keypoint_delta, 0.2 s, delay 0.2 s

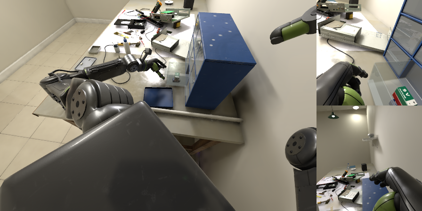R 164 29 166, -48 59 65, 52 -41 75, 96, tips 15 -12 123, 21 106 124, 4 106 125, -13 107 122, -28 104 102. L 36 450 522, 74 67 -11, -14 -1 -99, 61, tips 15 3 125, 15 -102 125, 6 -44 66, -10 -42 58, -22 -41 53. Camera 1272, 0 85 52, 100 0 0

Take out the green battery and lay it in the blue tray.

R500500500500500500500500499 L492492500501500505500500496t499501500i500504501m500500508r500500505l501502506
